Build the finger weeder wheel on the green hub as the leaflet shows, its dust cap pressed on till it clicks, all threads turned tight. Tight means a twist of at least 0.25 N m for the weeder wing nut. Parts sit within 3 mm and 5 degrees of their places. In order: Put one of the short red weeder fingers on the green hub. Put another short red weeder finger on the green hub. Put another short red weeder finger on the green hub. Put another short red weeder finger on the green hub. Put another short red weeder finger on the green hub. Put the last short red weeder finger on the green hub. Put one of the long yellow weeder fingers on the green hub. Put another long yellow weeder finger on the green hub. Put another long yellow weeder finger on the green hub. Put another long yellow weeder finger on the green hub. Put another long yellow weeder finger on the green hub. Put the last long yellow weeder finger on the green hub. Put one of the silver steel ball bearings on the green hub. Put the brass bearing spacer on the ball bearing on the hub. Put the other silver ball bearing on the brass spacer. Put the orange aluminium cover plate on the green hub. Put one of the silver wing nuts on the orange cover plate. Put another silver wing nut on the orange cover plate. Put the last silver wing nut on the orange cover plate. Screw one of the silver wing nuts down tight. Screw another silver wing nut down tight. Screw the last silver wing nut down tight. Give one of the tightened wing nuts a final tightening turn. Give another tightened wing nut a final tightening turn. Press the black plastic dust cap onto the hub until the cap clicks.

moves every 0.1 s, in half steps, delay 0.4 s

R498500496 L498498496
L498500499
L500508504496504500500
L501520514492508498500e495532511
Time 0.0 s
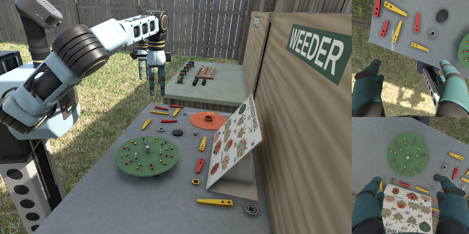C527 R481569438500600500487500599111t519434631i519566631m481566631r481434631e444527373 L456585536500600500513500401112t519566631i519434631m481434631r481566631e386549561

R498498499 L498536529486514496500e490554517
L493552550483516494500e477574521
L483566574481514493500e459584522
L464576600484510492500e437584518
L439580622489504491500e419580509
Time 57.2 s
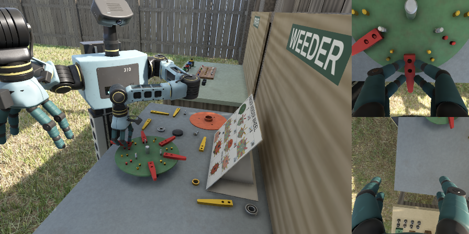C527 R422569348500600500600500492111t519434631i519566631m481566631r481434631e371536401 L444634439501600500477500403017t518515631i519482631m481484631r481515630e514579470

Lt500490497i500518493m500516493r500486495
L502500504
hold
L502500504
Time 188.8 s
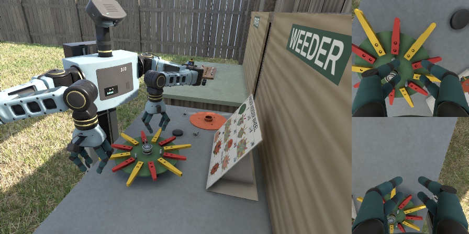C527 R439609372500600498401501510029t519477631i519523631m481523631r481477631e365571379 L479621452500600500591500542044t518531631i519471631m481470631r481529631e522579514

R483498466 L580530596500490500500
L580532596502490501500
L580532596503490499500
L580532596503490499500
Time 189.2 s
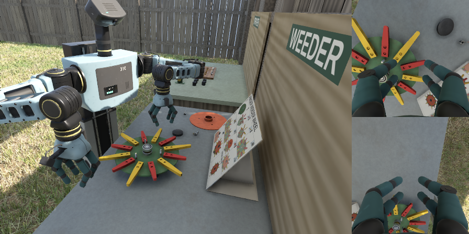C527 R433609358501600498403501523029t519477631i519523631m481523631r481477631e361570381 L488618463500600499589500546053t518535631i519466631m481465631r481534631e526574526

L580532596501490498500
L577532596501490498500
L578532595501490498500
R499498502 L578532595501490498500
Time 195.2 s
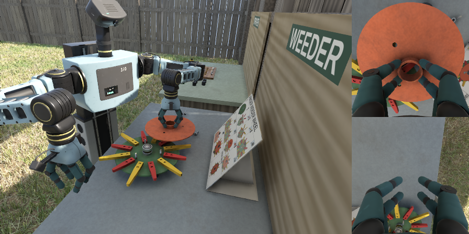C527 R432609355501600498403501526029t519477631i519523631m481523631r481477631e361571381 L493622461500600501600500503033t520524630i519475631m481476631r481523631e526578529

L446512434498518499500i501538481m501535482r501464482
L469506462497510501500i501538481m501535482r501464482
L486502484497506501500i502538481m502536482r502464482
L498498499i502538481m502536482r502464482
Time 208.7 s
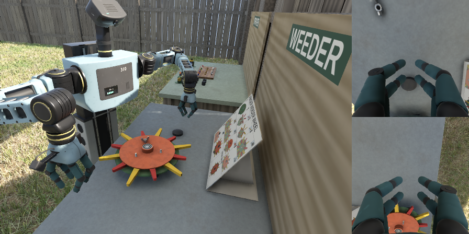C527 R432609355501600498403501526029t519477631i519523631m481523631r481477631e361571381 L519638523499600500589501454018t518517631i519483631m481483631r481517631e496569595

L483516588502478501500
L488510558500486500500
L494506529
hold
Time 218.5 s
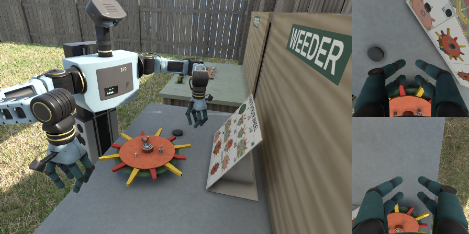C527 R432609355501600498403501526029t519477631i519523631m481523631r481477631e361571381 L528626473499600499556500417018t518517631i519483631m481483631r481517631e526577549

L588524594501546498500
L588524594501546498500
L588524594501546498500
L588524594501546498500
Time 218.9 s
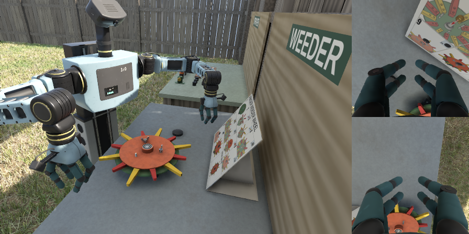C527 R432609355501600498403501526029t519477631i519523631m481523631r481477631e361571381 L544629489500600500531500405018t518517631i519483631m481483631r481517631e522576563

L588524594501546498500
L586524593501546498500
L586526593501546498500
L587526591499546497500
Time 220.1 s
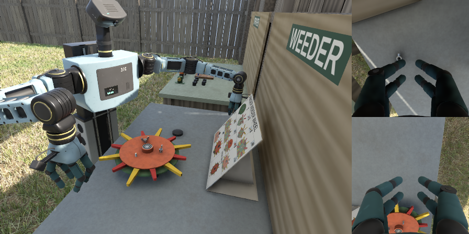C527 R432609355501600498403501526029t519477631i519523631m481523631r481477631e361571381 L593643541499600500447499415018t518517631i519483631m481483631r481517631e522580564

hold
hold
hold
L497498498
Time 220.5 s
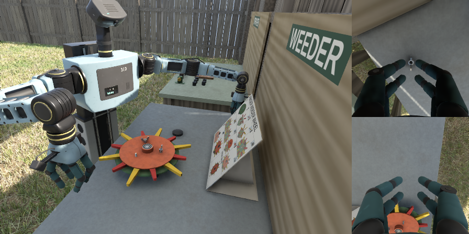C527 R432609355501600498403501526029t519477631i519523631m481523631r481477631e361571381 L596644544499600500442500418018t518517631i519483631m481483631r481517631e523580561

hold
L497498498
hold
hold
L497514501500502500500
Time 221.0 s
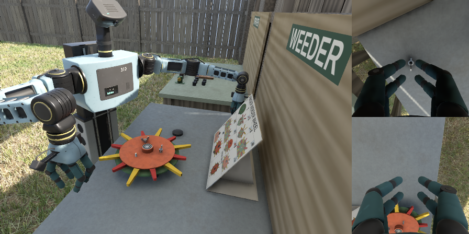C527 R432609355501600498403501526029t519477631i519523631m481523631r481477631e361571381 L596644543500600500442500418018t518517631i519483631m481483631r481517631e522580562

L497530501t500495500i500505500m500504500r500496500
L497540501
L497540501m500504500r500496500
L497526501t500495500i500505500m500504500r500496500
L497512501t500495500i500505500m500504500r500496500
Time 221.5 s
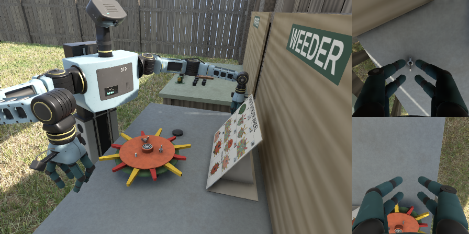C527 R432609355501600498403501526029t519477631i519523631m481523631r481477631e361571381 L596645543500600500442500418018t518517631i519483631m481483631r481517631e523580561

Lt500495500i500505500m500504500r500496500
Lt500495500i500505500m500504500r500496500
Lt501500500i500501500m500504500r500496500
L497494501i500500499m500504500r500496500
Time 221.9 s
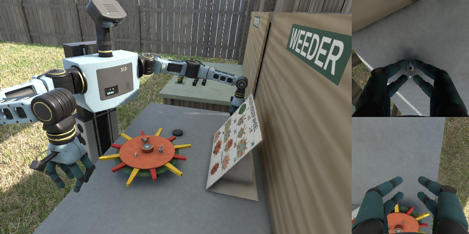C527 R432609355501600498403501526029t519477631i519523631m481523631r481477631e361571381 L596652543499600500442500419008t518512631i519488631m481487631r481513631e523583560

L496474500t500498499i500503499m500501500r500499500
L490450494t500489495i500515493m500512494r500488494
L465440469t499482491i500525486m500523486r500477486
L436444444t500479488i500531480m500529480r500471480
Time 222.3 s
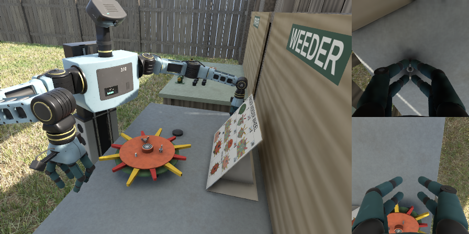C527 R432609355501600498403501526029t519477631i519523631m481523631r481477631e361571381 L596652543500600500442500419002t519509632i519491632m481491631r481509631e523583560

L409458426500500500500m500528481r500472481e475472560
L401468416m500528482r500473482e475478548
L398474414
L399478412
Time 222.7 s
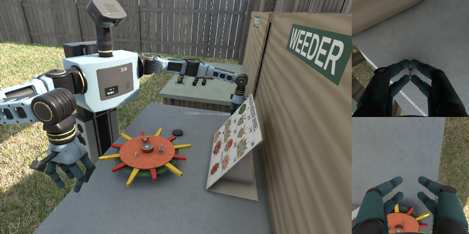C527 R432609355501600498403501526029t519477631i519523631m481523631r481477631e361571381 L595646541500600500442500419000t519507631i519492631m481492631r481507631e522580564

L399476412
L399476412499498502500
L399476412
L399476412
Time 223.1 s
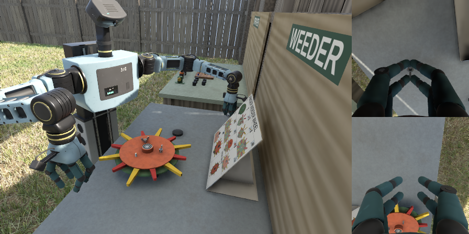C527 R432609355501600498403501526029t519477631i519523631m481523631r481477631e361571381 L578639527501600501442501419000t519506630i519492631m481493630r481507630e517576573

L400476411
L399476412
L399478412
L399478412499498502500e527500441
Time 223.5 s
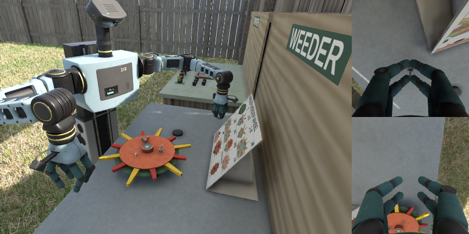C527 R432609355501600498403501526029t519477631i519523631m481523631r481477631e361571381 L561635511501600501442501418000t519506630i519492631m481493630r481507630e517576574

L400478411e527498437
L399478412
L399480412
L400482415
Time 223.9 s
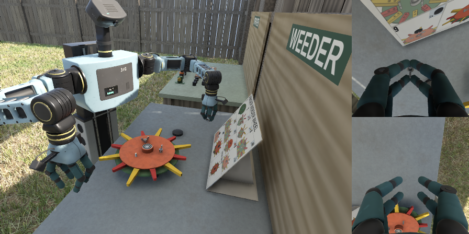C527 R432609355501600498403501526029t519477631i519523631m481523631r481477631e361571381 L543631496501600501442501418000t519506630i519492631m481493630r481507630e520577568

L401482413
L401484413
L401486413e502498389
L400488415499498502500e495494386
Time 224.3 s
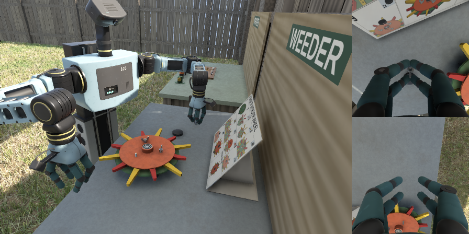C527 R432609355501600498403501526029t519477631i519523631m481523631r481477631e361570381 L525627479501600501443501418000t519506630i519492631m481493630r481507630e525577555

L400490415
L400494415
L401494413t499481490
L401496413497500501500
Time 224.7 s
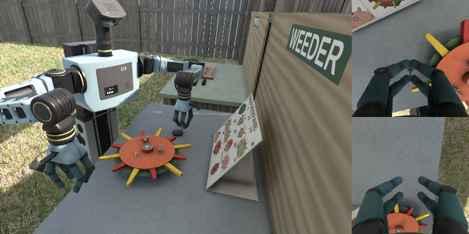C527 R432609355501600498403501526029t519477631i519523631m481523631r481477631e361570381 L507624463501600501443501418000t519506630i519492631m481493630r481507630e527577536

L400498415
L400500415
L401500413497498501500
L406502416
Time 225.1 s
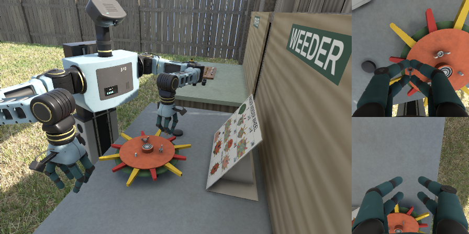C527 R432609355501600498403501526029t519477631i519523631m481523631r481477631e361571381 L487623445500600501444501417000t519506630i519492631m481493630r481507630e521576510

L427518436
L453534462
L480530483
L496516495
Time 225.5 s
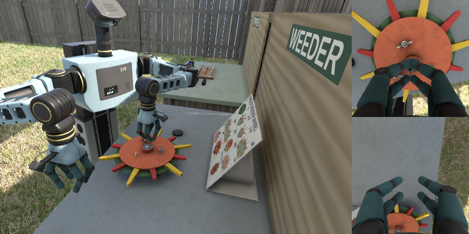C527 R432609355501600498403501526029t519477631i519523631m481523631r481477631e361571381 L471623431500600501444501417000t518506630i519492631m481493630r481507630e512575495

hold
hold
hold
hold
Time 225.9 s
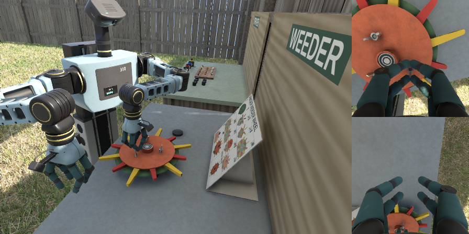C527 R432609355501600498403501526029t519477631i519523631m481523631r481477631e361571381 L461628422500600501444501417000t518506630i519492631m481493630r481507630e503577486

hold
L501498506
L500498507
hold
hold
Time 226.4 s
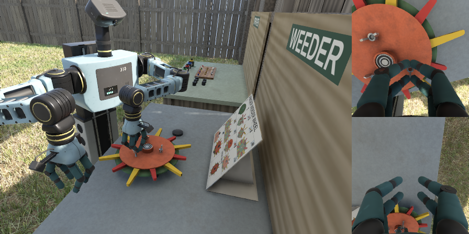C527 R432609355501600498403501526029t519477631i519523631m481523631r481477631e361571381 L461628422500600500444500417000t518506630i519492631m481493630r481507630e503577486

L501500503
hold
hold
L501506503
L502514501
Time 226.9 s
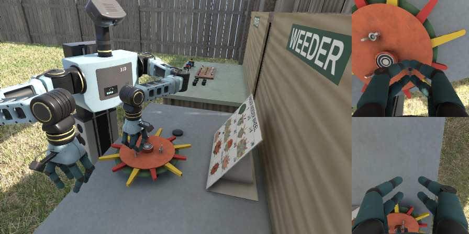C527 R432609355501600498403501526029t519477631i519523631m481523631r481477631e361571381 L461628422500600500444500417000t518506630i519492631m481493630r481507630e503577486

L502522501
L501522503
L499516502
hold
hold
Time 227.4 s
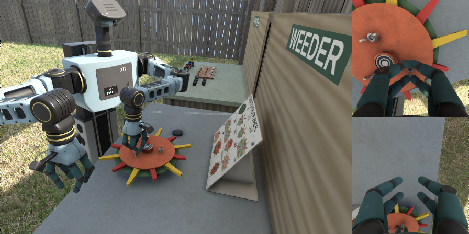C527 R432609355501600498403501526029t519477631i519523631m481523631r481477631e361571381 L461630422500600500444500417000t518506630i519492631m481493630r481507630e503578486

hold
hold
Lt500490496i500517492m500515492r500485493
Lt500501500i500501500m500501500r500501500
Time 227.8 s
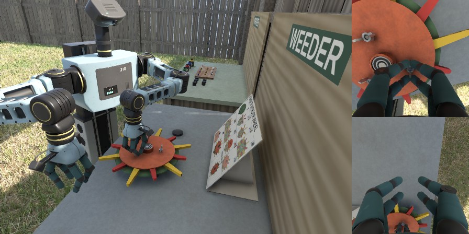C527 R432609355501600498403501526029t519477631i519523631m481523631r481477631e361571381 L461632422500600500444500417000t518506630i519492631m481493630r481507630e503579486

Lt500502500i500498500m500498500r500502500
Lt500504500i500496500m500496500r500504500
Lt500507500i500494500m500493500r500506500
Lt500507500i500494499m500493500r500507500
L500498504i500496500m500496500r500504500
Lt500502500
L500492504
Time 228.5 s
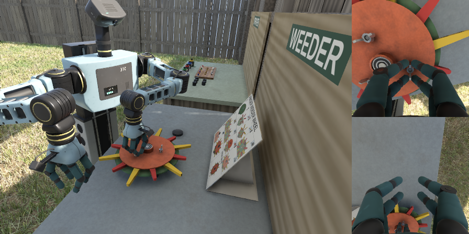C527 R432609355501600498403501526029t519477631i519523631m481523631r481477631e361571381 L461632422500600500445500417004t518509631i519489631m481490631r481510630e503579486

L501482503
L499474502
L499468502
L498474503
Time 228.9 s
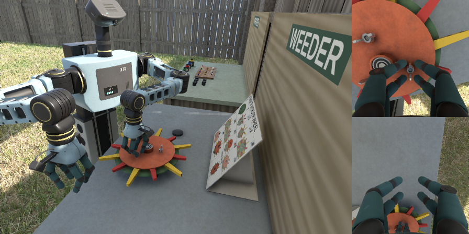C527 R432609355501600498403501526029t519477631i519523631m481523631r481477631e361571381 L461632422500600500444500417015t518515631i519485631m481485631r481515631e503579486

L500484504
hold
hold
hold
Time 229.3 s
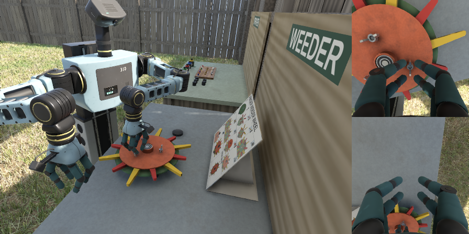C527 R432609355501600498403501526029t519477631i519523631m481523631r481477631e361571381 L461628422500600500445500417015t518515631i519485631m481485631r481515631e503577486

Lt500497501i500500501m500500501r500500501
Lt500486501i500504502m500502504r500498504
Lt500468497i500499507m500503507r500497507
Lt500457489i500505507m500500508r500500508
Lt500461485i500504506m500504505r500496505
Lt501474487
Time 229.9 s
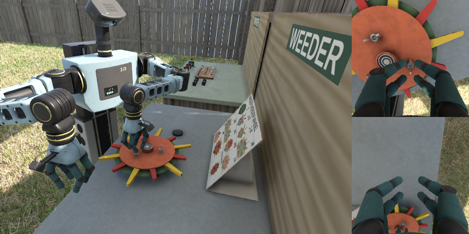C527 R432609355501600498403501526029t519477631i519523631m481523631r481477631e361571381 L461627422500600500445500417014t518514631i519484632m481485631r481515631e503576486

Lt501479486i500513500
Lt500489491i500511500
Lt496494494i500518495m500505495r500496495
Lt489506499i500517483m500500484r500500484
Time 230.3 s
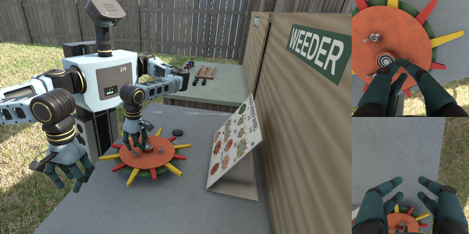C527 R432609355501600498403501526029t519477631i519523631m481523631r481477631e361571381 L461627422500600500444500417000t518485631i519475640m481486639r481514639e503576486

Lt485517502i500517470m500498471r500502471
Lt488516502i500511468m500495473r500504473
Lt493512501i500505475r500504481
Lt496506500i500498489r500503491
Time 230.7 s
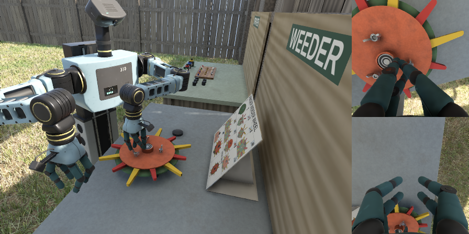C527 R432609355501600498403501526029t519477631i519523631m481523631r481477631e361571381 L461627422500600500444500417000t518483630i519472641m481490639r481510639e503576486

Lt498502499i500497497m500496497r500504497
Lt499501500i500500497m500499497r500502497
L492500498m500500497r500501497
L478502486t499500501i500502497
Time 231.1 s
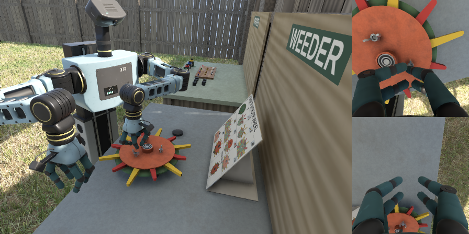C527 R432609355501600498403501526029t519477631i519523631m481523631r481477631e361571381 L461627422500600500444500417000t503499631i519486610m481489610r481511610e503576486

L474514482
L481532488500498500500i500501499m500500499
L491536499500496500500t499499500i500501499
L496524507498494499500
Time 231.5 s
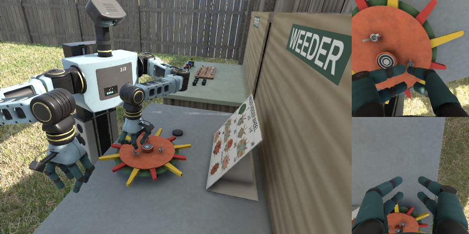C527 R432609355501600498403501526029t519477631i519523631m481523631r481477631e361571381 L461627421500600500444500417000t502501631i519486607m481487607r481513607e502576485

L493508519t500499500
L489500538498496499500
L496498549500496500500
L519498549502494501500
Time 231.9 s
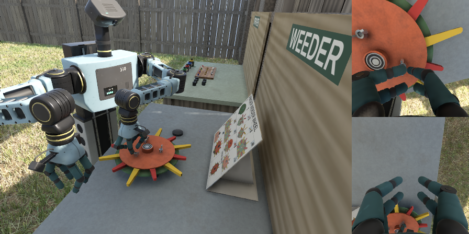C527 R432609355501600498403501526029t519477631i519523631m481523631r481477631e361571381 L457632419500600501446501416000t501500632i519487606m481488606r481513606e499578483

L542500535
L556500511502496501500t500497499
L553500483500496500500t500496499
L538500457500494500500t500496499
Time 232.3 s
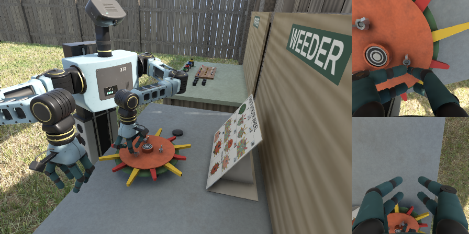C527 R432609355501600498403501526029t519477631i519523631m481523631r481477631e361571381 L456632425500600500448500415000t501502633i519487606m481488606r481513606e504579487

L510502445
L479500447500496500500
L455500466498496499500t500502500
L441498492498494499500
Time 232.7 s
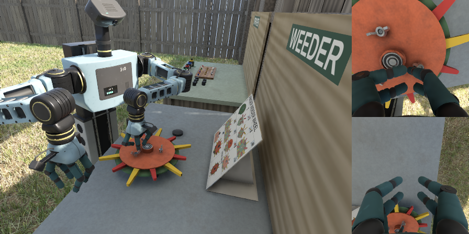C527 R432609355501600498403501526029t519477631i519523631m481523631r481477631e361571381 L464632427500600500450500413000t501499632i519487606m481487606r481513606e507579490

L445498520t500503501
L460498546498496499500t499505502
L486500557500496500500t499504501
L516500559500494500500t498503501
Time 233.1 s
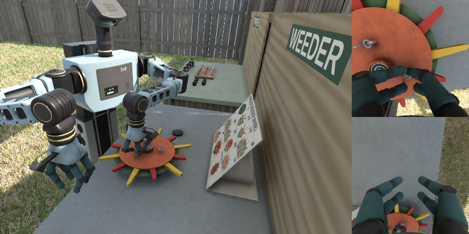C527 R432609355501600498403501526029t519477631i519523631m481523631r481477631e361571381 L463633418500600501453501412000t501494630i519487606m481487606r481513606e501578484

L539500543
L555500517500496500500
L554500489502496501500
L544500463502494501500
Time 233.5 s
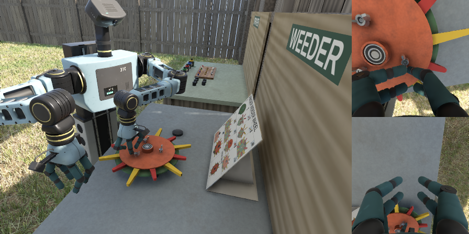C527 R432609355501600498403501526029t519477631i519523631m481523631r481477631e361571381 L456633423500600500455500411000t502501633i519487606m481487606r481513606e501579485

L521500450500494500500t500497499
L489500446498494499500t500500499
L461500460498496499500
L444500484498496499500t500501500
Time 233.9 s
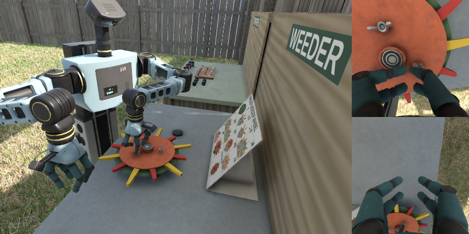C527 R431609355501600498403501526029t519477631i519523631m481523631r481477631e361571381 L463633427500600500458500409000t501503634i519487606m481487606r481513606e507579490

L443498512498496499500t499503501
L455498538500496500500
L480498556500496500500t499502500
L508500559500494500500e537514532
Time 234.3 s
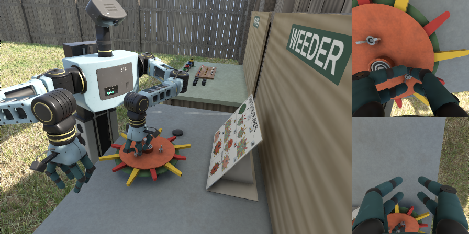C527 R432609355501600498403501526029t519477631i519523631m481523631r481477631e361571381 L464633418500600501461500408000t501497631i519487606m481487606r481513606e501578485

L533500549
L553500525502494501500
L556500497
L549502469500494500500
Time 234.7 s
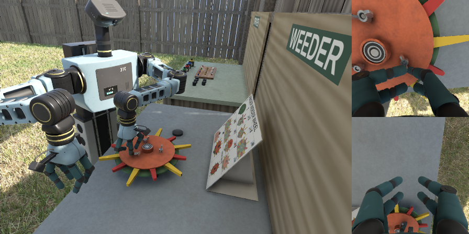C527 R432609355501600498403501526029t519477631i519523631m481523631r481477631e361571381 L456633423500600500464500407000t501502633i519487606m481487606r481513606e503579486

L525502452t499498499
L496502446500496500500t499499500
L466500456500496500500t499500500
L446498476498494499500t499502501
